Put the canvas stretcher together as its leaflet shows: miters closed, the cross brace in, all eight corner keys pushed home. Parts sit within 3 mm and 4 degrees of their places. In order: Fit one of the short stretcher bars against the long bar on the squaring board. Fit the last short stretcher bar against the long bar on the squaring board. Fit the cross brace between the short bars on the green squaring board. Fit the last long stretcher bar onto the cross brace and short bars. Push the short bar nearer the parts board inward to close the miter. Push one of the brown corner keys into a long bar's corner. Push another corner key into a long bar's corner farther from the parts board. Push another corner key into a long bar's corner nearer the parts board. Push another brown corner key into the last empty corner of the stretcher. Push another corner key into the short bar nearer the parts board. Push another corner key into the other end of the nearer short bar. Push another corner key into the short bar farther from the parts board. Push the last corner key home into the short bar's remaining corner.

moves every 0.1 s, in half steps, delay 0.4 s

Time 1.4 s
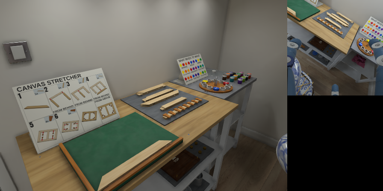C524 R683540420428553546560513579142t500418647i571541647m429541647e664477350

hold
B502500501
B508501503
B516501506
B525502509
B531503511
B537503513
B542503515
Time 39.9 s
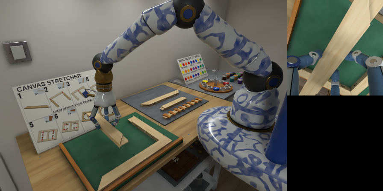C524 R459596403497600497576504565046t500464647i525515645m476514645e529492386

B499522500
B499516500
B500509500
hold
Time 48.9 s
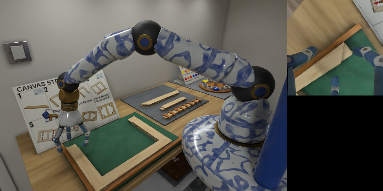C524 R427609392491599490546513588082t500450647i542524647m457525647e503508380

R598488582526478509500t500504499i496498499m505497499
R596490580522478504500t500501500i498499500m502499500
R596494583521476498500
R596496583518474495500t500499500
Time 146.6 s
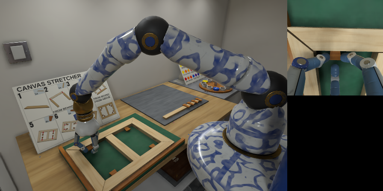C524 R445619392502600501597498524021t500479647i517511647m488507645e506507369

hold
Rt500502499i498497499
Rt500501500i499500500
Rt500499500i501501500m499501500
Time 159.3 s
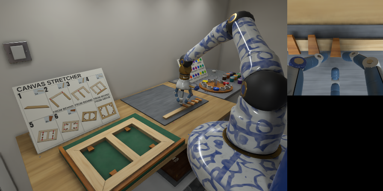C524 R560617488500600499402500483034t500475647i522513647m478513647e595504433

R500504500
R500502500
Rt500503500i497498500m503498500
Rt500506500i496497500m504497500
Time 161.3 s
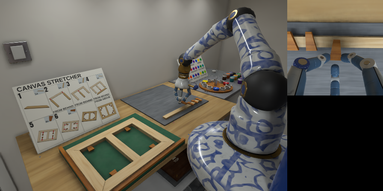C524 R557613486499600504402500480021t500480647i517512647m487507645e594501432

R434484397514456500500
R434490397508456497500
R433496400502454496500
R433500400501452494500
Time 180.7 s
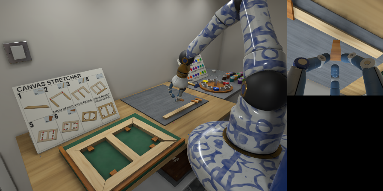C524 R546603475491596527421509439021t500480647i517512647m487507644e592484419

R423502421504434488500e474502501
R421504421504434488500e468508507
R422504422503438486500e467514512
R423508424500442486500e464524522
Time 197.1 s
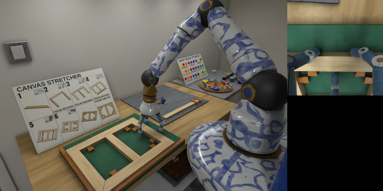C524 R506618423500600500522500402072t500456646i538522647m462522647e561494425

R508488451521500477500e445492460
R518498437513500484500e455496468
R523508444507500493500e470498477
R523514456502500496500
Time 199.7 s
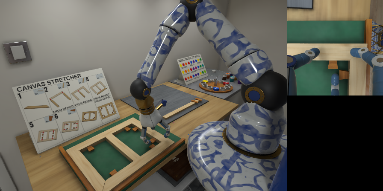C524 R512612406525594523524517404072t500456646i538522647m462522647e542488409

R567476575501534538500t500503499i495497498m505497498
R572476582501538538500t500501500i499499500m502499500e595456473
R572480587501542533500t500501500i499500500m502499500
R573484588500546529500t500506499i494497499m506496498
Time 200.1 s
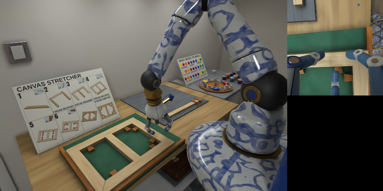C524 R518607413513597522512521403047t500469647i528516647m473516647e552480407

R572486589501548523500t500501500i499500500m501499500
R572490589502550518500t500501500i498499500m502499500
R572494589502552513500t500505499i494496498m507496498
R572498589501552512500t500501500i499499500m501499500
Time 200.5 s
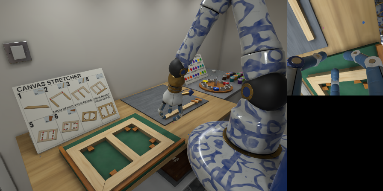C524 R533603431494597522477520405038t500473646i524514646m477513646e572471402

R572500589501550512500t500499501i502501501m497502501
R572504589501548512500
R572510589499548513500
R570514588496544515500
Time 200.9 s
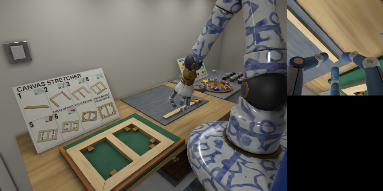C524 R549602450490596526440515421027t500477646i519511645m483510645e583471403

R571516585494540516500
R569520582491538516500
R564524578489534517500
R558524572489528517500
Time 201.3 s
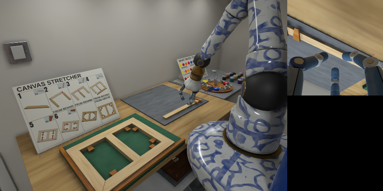C524 R564604469491596527415507448034t500475647i522513646m478513646e594476410

R543518550492520513500
R527512530496512508500
R510506515501506504500
hold
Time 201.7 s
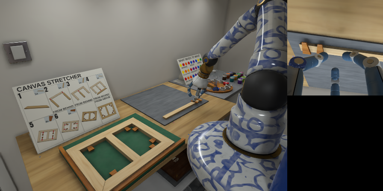C524 R578609486486596523404492473035t500475647i522513646m478513646e611490418

hold
hold
R496518479
R492534462
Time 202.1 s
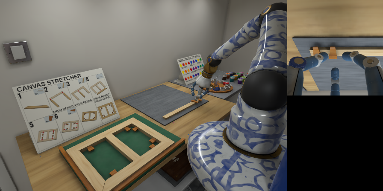C524 R583611492482596521403486481035t500475647i522513646m478513646e619499421

R493534471
R496528491
R498518501
R498508504
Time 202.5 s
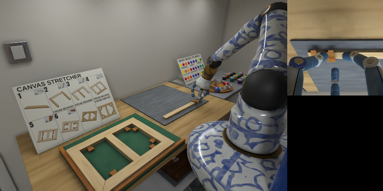C524 R582614489482596521403486481035t500475647i522513646m478513646e619498421

R494502506
R491500511
R491498511
R491498508
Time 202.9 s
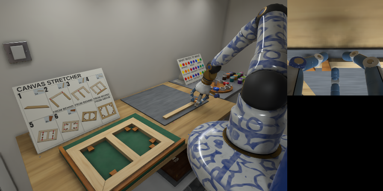C524 R582619487482596521403486481035t500475647i522513646m478513647e617499423

hold
R499498503
R502488499
R503478501498500497500e504494492
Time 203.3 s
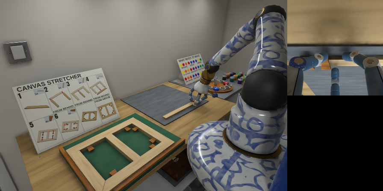C524 R580619489482596521403486481035t500475647i522513646m478513646e616500424

R498482518488500489500e486508512
R491492537476500482500
R487504545471500478500
R487510542474500479500
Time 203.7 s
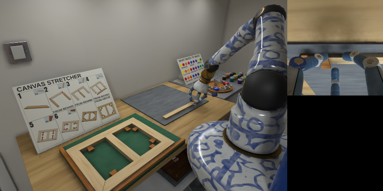C524 R580618489482596521403486481035t500475647i522513646m478513647e616500424

R492512524486500486500
R494514506496500493500
R495508496
R495502496
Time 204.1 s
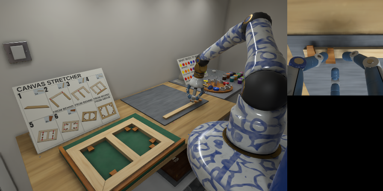C524 R579616496495600504402496483035t500475647i522513646m478513647e609506430

R495500496
R497500495
R498500497
R500498500
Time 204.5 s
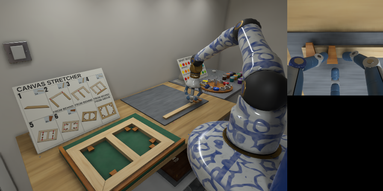C524 R578619498500600500402500483035t500475647i522513646m478513647e604511435

R501492504
R502488511
R497492517
R493496519
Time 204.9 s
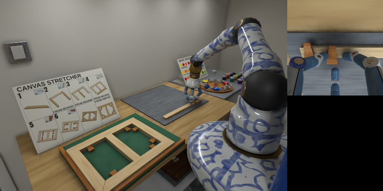C524 R577619497500600500402500483035t500475647i522513646m478513647e603510434

R493498512
hold
hold
hold
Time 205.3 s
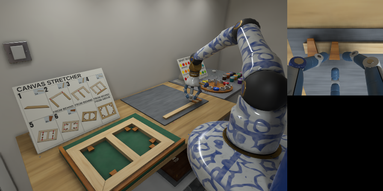C524 R577617500500600500402500482035t500475647i522513646m478513647e603511435

R498506504500502500500
R494512506500504500500
R495514503
R498512501
R502508499
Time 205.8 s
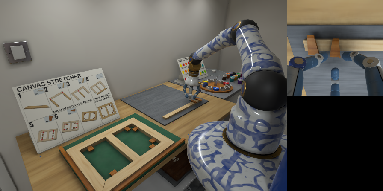C524 R576617501500600500402500483035t500475647i522513646m478513647e602512435

R500506500
R500502500
hold
Rt500503500i498499500m502499500
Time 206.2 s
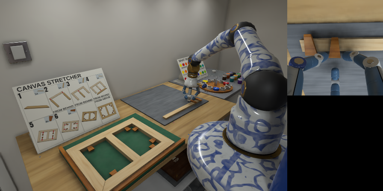C524 R575619502500600500401500484035t500475647i522513646m478513647e601514437

Rt500505500i493496500m507496500
Rt500505500i491495500m509495500
Rt500505500i496498500m504497500
Rt500502499
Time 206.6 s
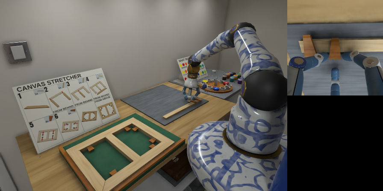C524 R575620502500600500401500484035t500475647i522513647m478513647e601514437

Rt500505498i496496497m503498498
Rt500504498i495495497
Rt500505498i495495497m504498498
hold
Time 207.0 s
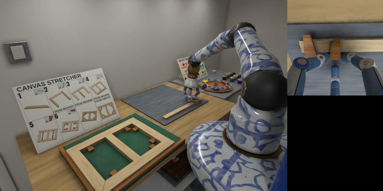C524 R575620502500600500401500484023t500479647i517511648m485509647e601514437

hold
R498484501
R494466499
R482456481506504501500i497494498
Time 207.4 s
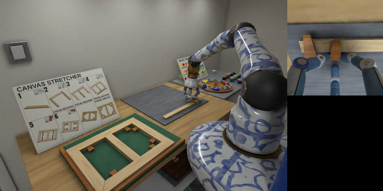C524 R575620502500600500401500484020t500480647i516511647m488507645e601514437

R465456458511510505500
R445458431517514508500
R430464410521518510500e477400441
R426470400519520511500e458406437
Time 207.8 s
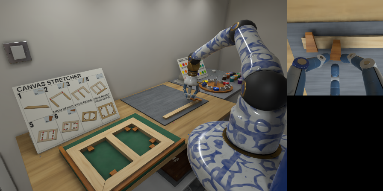C524 R574616501500600501401500485020t500480647i516512647m489506644e601512436

R425474399516522513500e438416436
R421478399512522514500e427428438
R422484401507522514500
R422488401501524516500
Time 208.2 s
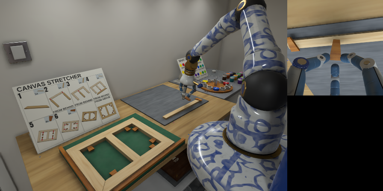C524 R562607486495599516400496496020t500480647i517511647m489506644e598493426

R422492401496524515500
R423496402491524516500
R420498402488526515500
R420500402486526514500
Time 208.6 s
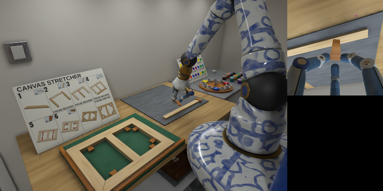C524 R545602465489596527402485513020t500480647i517511647m489506644e581476411

R421502404486524514500
R421502404486524514500
R420502402484524513500
R420502402483524511500
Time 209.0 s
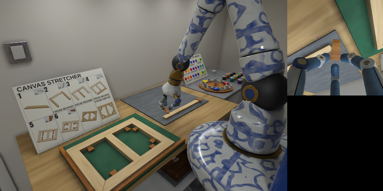C524 R527601444484595525409476532020t500480647i517511647m489506644e566470399

R421504404482524509500
R422508405483524504500
R422510405484522501500
R425510409483520497500e452518479
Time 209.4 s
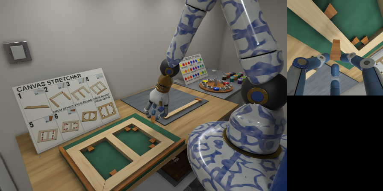C524 R510601423479596519419472552020t500480647i517511647m489506644e555469389

R427512412484520491500e451524487
R427516412484518487500e443532487
R428518413484516484500e438540486
R431520418486516483500e436546487
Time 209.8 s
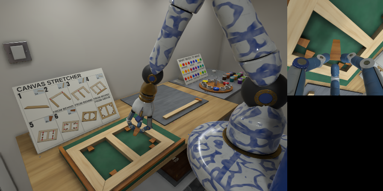C524 R492603402480597513431477569020t500480647i517511647m489506644e544470380

R436522425488516482500
R456526448491510487500
R478528474
R493516493498502501500
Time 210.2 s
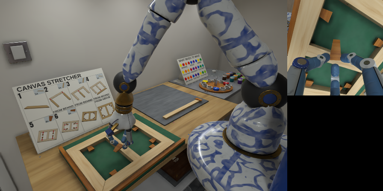C524 R477606383492600504440492579020t500480647i517511647m489506644e532477376

R499504498
hold
hold
R493514504501492497500
